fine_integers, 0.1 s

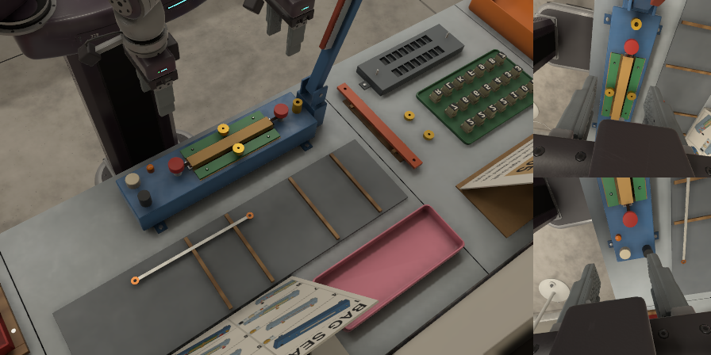R 306 -57 289, 0 -1 -100, 100 0 0, 54. L 305 214 289, -1 0 -100, 100 1 -1, 54. Base. Camera 868 -244 973, -40 32 -86, 56 83 5
30585,-5740,28898,22195,22196,-74,5400,30538,21411,28922,-22065,-22234,68,5400,0,0,0

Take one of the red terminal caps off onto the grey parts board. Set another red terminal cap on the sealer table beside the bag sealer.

30565,-5711,28340,22194,22194,-74,5400,30520,21439,28354,-22065,-22234,72,5400,-16,14,1
